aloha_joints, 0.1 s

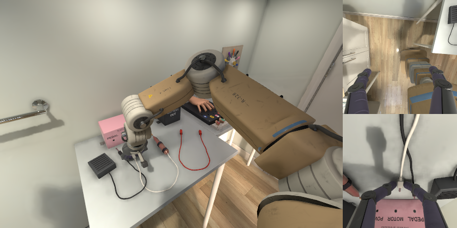R joints 111 21 -125 98 -58 -15 86, 524 -231 18, 46 -8 -88, 18 98 1, 14, tips 0 -15 146, 0 16 147. L joints 165 12 -140 87 -80 69 -133, 359 254 333, 0 0 -100, 0 -100 0, 126, tips 0 75 146, 0 -74 147. Torso joints 401. Base. Head -42 32. Camera 99 -60 492, 63 -57 -53, -67 -74 0
[2.876, 0.212, -2.445, 1.514, -1.398, 1.202, -2.318, 1.00, 0.000, 0.075, 0.146, 0.000, -0.074, 0.147, 1.942, 0.369, -2.176, 1.712, -1.008, -0.266, 1.497, 0.11, 0.000, -0.015, 0.146, 0.000, 0.016, 0.147, 0.401, 0.000, 0.000, 0.000, -0.732, 0.553]

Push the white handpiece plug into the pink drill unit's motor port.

[2.876, 0.213, -2.445, 1.515, -1.399, 1.202, -2.318, 1.00, 0.000, 0.075, 0.146, 0.000, -0.074, 0.147, 1.942, 0.369, -2.176, 1.712, -1.009, -0.266, 1.497, 0.04, 0.000, -0.010, 0.146, 0.000, 0.011, 0.147, 0.401, 0.000, 0.000, 0.000, -0.729, 0.553]
